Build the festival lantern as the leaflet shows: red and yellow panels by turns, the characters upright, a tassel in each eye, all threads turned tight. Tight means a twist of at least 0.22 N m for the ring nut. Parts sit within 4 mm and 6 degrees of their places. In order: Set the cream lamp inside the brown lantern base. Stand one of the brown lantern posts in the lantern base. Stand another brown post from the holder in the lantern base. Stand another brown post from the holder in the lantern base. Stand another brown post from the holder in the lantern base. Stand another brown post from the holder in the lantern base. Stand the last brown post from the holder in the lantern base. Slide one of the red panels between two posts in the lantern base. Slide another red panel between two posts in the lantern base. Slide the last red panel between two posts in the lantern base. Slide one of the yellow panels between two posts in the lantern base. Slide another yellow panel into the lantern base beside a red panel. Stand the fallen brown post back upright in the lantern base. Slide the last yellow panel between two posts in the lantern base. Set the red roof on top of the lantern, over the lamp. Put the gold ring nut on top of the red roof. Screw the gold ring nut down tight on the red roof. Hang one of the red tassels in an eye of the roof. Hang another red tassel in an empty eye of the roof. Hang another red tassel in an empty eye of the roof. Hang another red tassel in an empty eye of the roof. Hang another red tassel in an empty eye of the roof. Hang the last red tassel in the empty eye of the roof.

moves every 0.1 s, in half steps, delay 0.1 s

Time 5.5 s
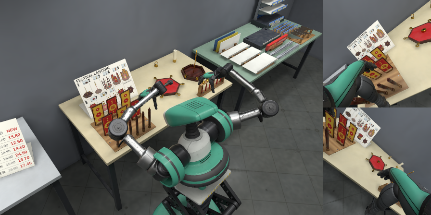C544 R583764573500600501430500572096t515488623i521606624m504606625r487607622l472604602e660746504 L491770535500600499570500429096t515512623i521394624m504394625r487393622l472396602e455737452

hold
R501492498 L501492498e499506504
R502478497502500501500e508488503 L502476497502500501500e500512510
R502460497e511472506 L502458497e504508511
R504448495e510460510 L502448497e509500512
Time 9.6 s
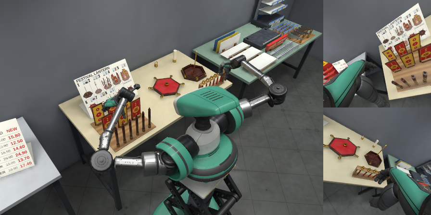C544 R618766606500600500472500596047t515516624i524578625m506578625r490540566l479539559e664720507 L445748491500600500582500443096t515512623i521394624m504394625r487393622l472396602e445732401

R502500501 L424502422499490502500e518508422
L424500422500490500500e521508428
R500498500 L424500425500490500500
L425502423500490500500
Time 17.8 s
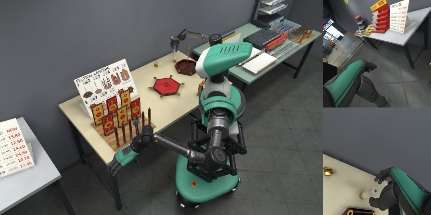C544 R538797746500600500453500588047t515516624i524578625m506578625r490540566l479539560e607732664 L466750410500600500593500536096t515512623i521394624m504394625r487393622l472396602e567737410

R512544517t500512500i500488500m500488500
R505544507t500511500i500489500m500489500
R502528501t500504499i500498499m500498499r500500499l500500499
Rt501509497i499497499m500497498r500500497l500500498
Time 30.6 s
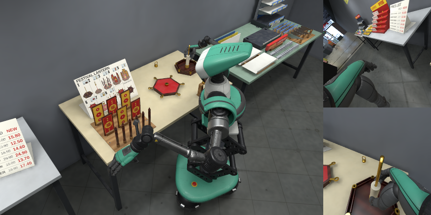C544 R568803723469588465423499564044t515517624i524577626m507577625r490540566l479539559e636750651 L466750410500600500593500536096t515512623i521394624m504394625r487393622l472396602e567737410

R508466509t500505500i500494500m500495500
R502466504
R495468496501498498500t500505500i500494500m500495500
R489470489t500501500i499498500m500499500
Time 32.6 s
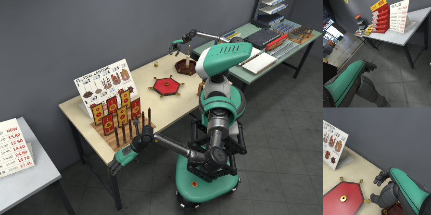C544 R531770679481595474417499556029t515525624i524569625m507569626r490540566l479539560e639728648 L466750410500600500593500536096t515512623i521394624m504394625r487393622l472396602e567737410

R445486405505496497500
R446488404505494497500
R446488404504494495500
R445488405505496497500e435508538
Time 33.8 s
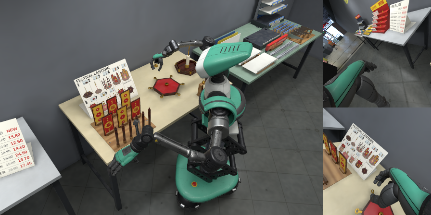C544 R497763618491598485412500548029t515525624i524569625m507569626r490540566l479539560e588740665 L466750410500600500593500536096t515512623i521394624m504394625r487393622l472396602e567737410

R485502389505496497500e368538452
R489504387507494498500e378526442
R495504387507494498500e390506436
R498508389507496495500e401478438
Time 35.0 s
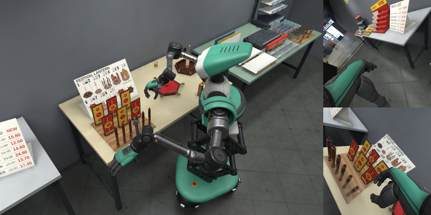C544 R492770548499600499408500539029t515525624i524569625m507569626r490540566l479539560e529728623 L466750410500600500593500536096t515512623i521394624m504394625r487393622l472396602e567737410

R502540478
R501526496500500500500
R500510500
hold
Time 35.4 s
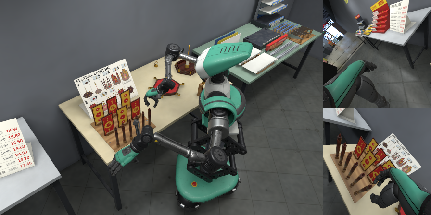C544 R492778541500600500408500539029t515525624i524569625m507569626r490540566l479539560e526728617 L466750410500600500593500536096t515512623i521394624m504394625r487393622l472396602e567737410

hold
hold
hold
hold
R497500500
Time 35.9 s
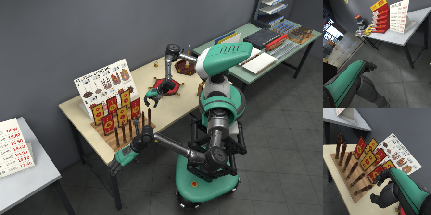C544 R492778541500600500408500538029t515525624i524569625m507569626r490540566l479539560e526728617 L466750410500600500593500536096t515512623i521394624m504394625r487393622l472396602e567737410

R488494496
R478488493
R481488492
R488494496
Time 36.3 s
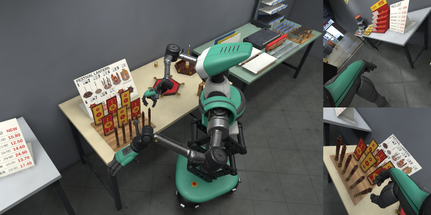C544 R489777540500600500408500539029t515525624i524569625m507569626r490540566l479539560e525728616 L466750410500600500593500536096t515512623i521394624m504394625r487393622l472396602e567737410

hold
hold
hold
hold
R502518501
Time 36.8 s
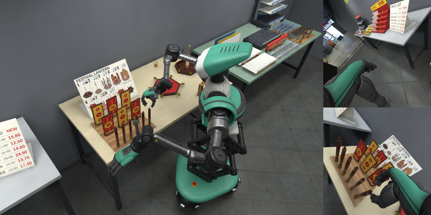C544 R488777540500600500408500539029t515525624i524569625m507569626r490540566l479539560e525728615 L466750410500600500593500536096t515512623i521394624m504394625r487393622l472396602e567737410

R504538501
R504550501
R502550501t500502500i500497500m500497500
R500548500t500508500i500492500m500491500e497518498
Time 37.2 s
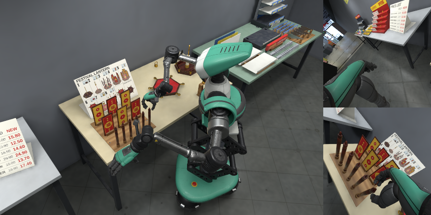C544 R489785540500600500408500539029t515525624i524569625m507569626r490540566l479539560e525731615 L466750410500600500593500536096t515512623i521394624m504394625r487393622l472396602e567737410

R501542498t500507500m500493500e498510499
R502524501t500505499i500498499m500497499r500500498l500500499e498510499
R502508501t499500500i500498500m500497500r501500500l501500500e500504503
Rt500502500i500496500m500495500r500500501
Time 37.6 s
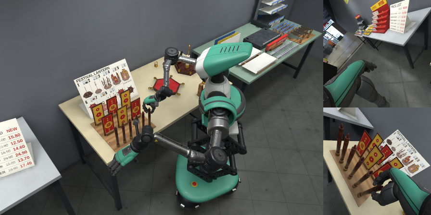C544 R489792540500600500408500538015t515532624i524562625m506562625r490540565l478539559e524734615 L466750410500600500593500536096t515512623i521394624m504394625r487393622l472396602e567737410

Ri500496500r500500501
Rt500504500i500496500
Rt500503499i500499500m500498499r500500499
R500494500t500504498r500500497l500500498
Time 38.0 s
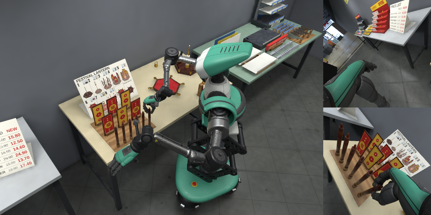C544 R489792540500600500408500538011t515532624i524559626m507559626r490540566l479539560e524734615 L466750410500600500593500536096t515512623i521394624m504394625r487393622l472396602e567737410

R500472500t500506499i499497499m500496499
R499448504r500500497l500500497
R503440525r500500497
R505446552
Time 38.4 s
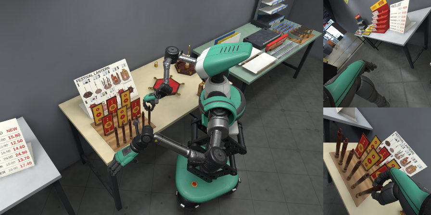C544 R489785541500600500408500538010t515533625i524558625m507558626r490540563l479539557e525732615 L466750410500600500593500536096t515512623i521394624m504394625r487393622l472396602e567737410

R508454580r500501498l500501498e537476575
R510460597
R511468605500502500500
R510474607
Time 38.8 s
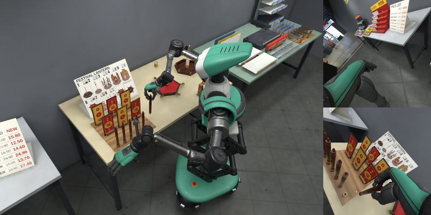C544 R490776555499600500408500538010t515533625i524558625m507558626r490541561l479540555e532728630 L466750410500600500593500536096t515512623i521394624m504394625r487393622l472396602e567737410

R509478609
R509480609501502498500e584502581
R511480608
R511478608500502500500
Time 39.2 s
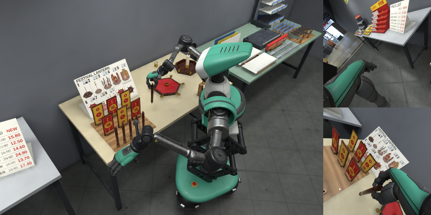C544 R492771581500600500408500540010t515533625i524558625m507558626r490541560l479540555e548729648 L466750410500600500593500536096t515512623i521394624m504394625r487393622l472396602e567737410

R511480608
R514482608
R517484608500502500500
R520484607
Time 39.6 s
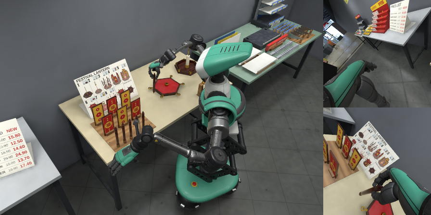C544 R496767605500600500409500541010t515533625i524558625m507558626r490541560l479540555e569732660 L466750410500600500593500536096t515512623i521394624m504394625r487393622l472396602e567737410

R527486605
R535488604
R542490602500502500500
R547494598e598526498
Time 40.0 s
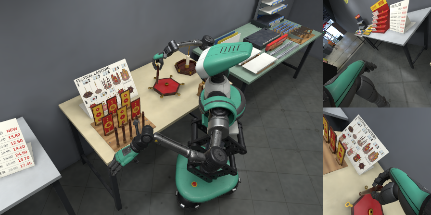C544 R502764627500600500409500541010t515533625i524558625m507558626r490541560l479540555e591737665 L466750410500600500593500536096t515512623i521394624m504394625r487393622l472396602e567737410

R555496595e596530491
R559498593502502501500e595534483
R565498589e594532475
R569502587500502500500e585530470
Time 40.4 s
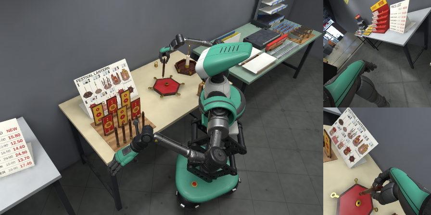C544 R514764647499600500410500543010t515533625i524558625m507558626r490541560l479540555e612743663 L466750410500600500593500536096t515512623i521394624m504394625r487393622l472396602e567737410

R570502586e577532467
R570502586
R571504584501502498500
R573502585t501506498i500498499m499496498r500501499
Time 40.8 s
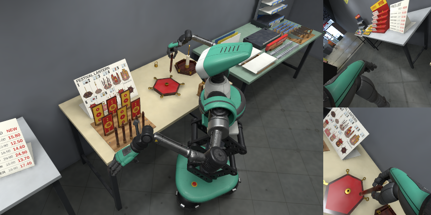C544 R530764666500600500410500543010t515533625i524558625m507558626r490541560l479540555e629750656 L466750410500600500593500536096t515512623i521394624m504394625r487393622l472396602e567737410

R573502585500502500500e544522466
R573502585e532520472
R572504583e527516475
R572504583503502500500e523516477
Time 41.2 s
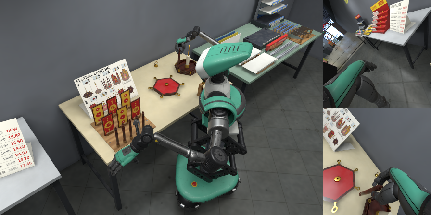C544 R546765683500600499410500544010t515533624i524559625m506558626r490542560l479540554e638754648 L466750410500600500593500536096t515512623i521394624m504394625r487393622l472396602e567737410

R573504585e515510484
R574504584e511504489
R575506582500502500500e504504495
R574508584
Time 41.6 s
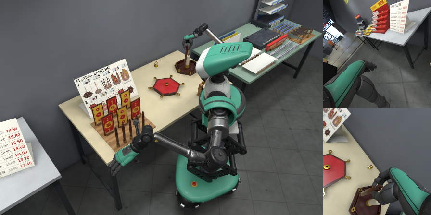C544 R562766701500600500411500545010t515533624i524559625m506558626r490542560l479540554e642756645 L466750410500600500593500536096t515512623i521394624m504394625r487393622l472396602e567736410

R573512585501502498500
R569514587
R559520593501502498500
R549526597
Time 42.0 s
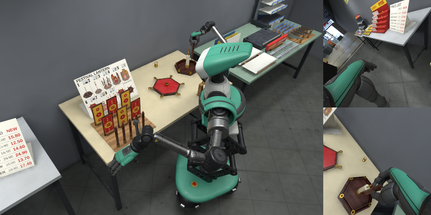C544 R577769719500600499411500546010t515533624i524559625m506558626r490542560l479540554e641755645 L466750410500600500593500536096t515512623i521394624m504394625r487393622l472396602e567737410

R537538595503502500500
R526548589
R516554564503502500500
R507552536
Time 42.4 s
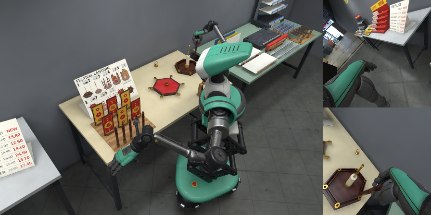C544 R585778738500600499412500547010t515533624i524559625m506558626r490542560l479540554e634752652 L466750410500600500593500536096t515512623i521394624m504394625r487393622l472396602e567737410

R502536514
R499518504
hold
R498502499
